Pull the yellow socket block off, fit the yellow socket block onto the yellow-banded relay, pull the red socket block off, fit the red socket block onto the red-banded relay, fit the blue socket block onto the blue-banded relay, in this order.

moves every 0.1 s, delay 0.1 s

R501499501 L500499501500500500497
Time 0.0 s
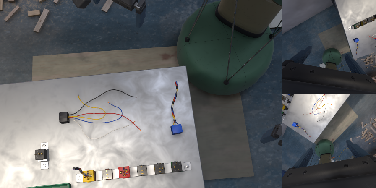C574 R483666348500600500415500553110e422631457 L577671266500600500415500552110e701634269

L495501502499499500500
L486504503497498500493
R500499501 L474509505495496500500
L462513506494493500493
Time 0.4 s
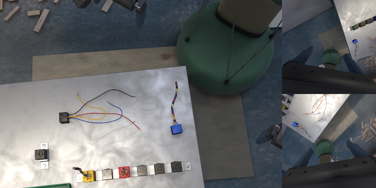C574 R483666348500600500415500553110e422631457 L572672266500600497414502550102e698634268

L455515507493492500500e451494489
L453515508492492500493e448492491
L451516508491492500500e444494492
L453516508491492501493e445497494
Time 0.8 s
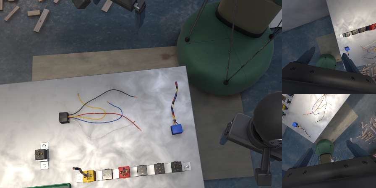C574 R482666348500600500415500553110e422631456 L552680269502599487408507539088e679631264

L453516508491492501500e443498496
L453516507491492501493e443500498
L453516507491493502500e444502500
L452517507491493502494e443502503
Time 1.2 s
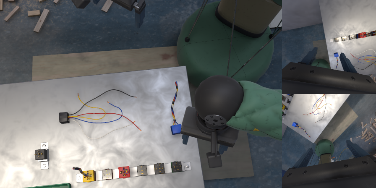C574 R482666348500600500415500553110e422631457 L531687272504596474404511526074e656629263

L453515507491493503500e442502506
L453515508491492503493e442504508
L454515507492492503500e443506510
L453516507491493503493
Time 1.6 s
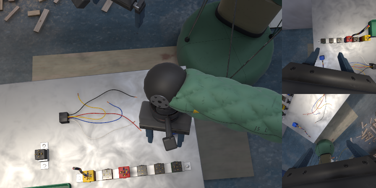C574 R482666348500600500415500553110e422630457 L509695275505592462401511513061e631628265

L452516507491493503500
L453515507491493503494
L453516503491493504500e445510520
L454517498491494504497
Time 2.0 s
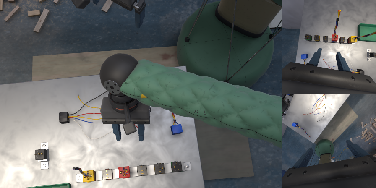C574 R482666348500600500415500553110e422630456 L487702278506587451400508501048e607632272

L456518490492495504500
L459521481493495504500
L466520472494496503500e464522517
L473519467495497502500e471521515
